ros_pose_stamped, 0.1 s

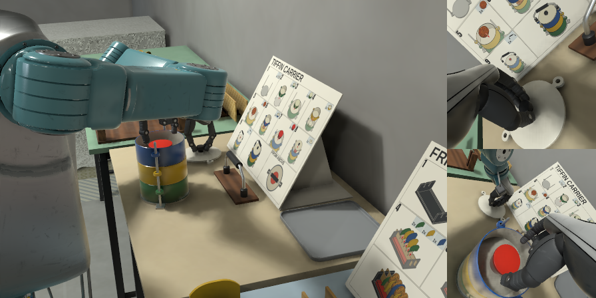R 462 133 164, 1 1 -100, 100 4 1, 44, tips 15 6 124, 15 87 125, 6 44 74. L 677 265 28, 0 0 -100, -92 39 0, 18, tips 15 -29 124, 21 -62 125, 4 -61 125. Base. Camera -181 -893 614, 58 72 -38, 77 -64 -4
right_pose: {position: {x: 0.4618, y: 0.1325, z: 0.1643}, orientation: {x: 0.694, y: 0.720, z: 0.005, w: 0.000}}
right_gripper: {position: 0.0440}
right_thumb: {thumb_x: 0.0152, thumb_y: 0.0063, thumb_z: 0.1241}
right_index: {index_x: 0.0152, index_y: 0.0868, index_z: 0.1254}
right_middle: {middle_x: 0.0062, middle_y: 0.0438, middle_z: 0.0736}
left_pose: {position: {x: 0.6769, y: 0.2646, z: 0.0280}, orientation: {x: 0.552, y: -0.834, z: -0.001, w: 0.001}}
left_gripper: {position: 0.0175}
left_thumb: {thumb_x: 0.0150, thumb_y: -0.0289, thumb_z: 0.1241}
left_index: {index_x: 0.0214, index_y: -0.0622, index_z: 0.1250}
left_middle: {middle_x: 0.0040, middle_y: -0.0606, middle_z: 0.1250}
base: {forward: 0.0000, left: 0.0000, turn_left: 0.000}

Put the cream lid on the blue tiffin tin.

right_pose: {position: {x: 0.4568, y: 0.1030, z: 0.1953}, orientation: {x: 0.694, y: 0.720, z: 0.004, w: 0.000}}
right_gripper: {position: 0.0442}
right_thumb: {thumb_x: 0.0151, thumb_y: 0.0057, thumb_z: 0.1242}
right_index: {index_x: 0.0155, index_y: 0.0869, index_z: 0.1253}
right_middle: {middle_x: 0.0062, middle_y: 0.0436, middle_z: 0.0744}
left_pose: {position: {x: 0.6753, y: 0.2631, z: 0.0610}, orientation: {x: 0.552, y: -0.834, z: 0.000, w: 0.000}}
left_gripper: {position: 0.0026}
left_thumb: {thumb_x: 0.0160, thumb_y: -0.0399, thumb_z: 0.1212}
left_index: {index_x: 0.0204, index_y: -0.0552, index_z: 0.1230}
left_middle: {middle_x: 0.0041, middle_y: -0.0575, middle_z: 0.1239}
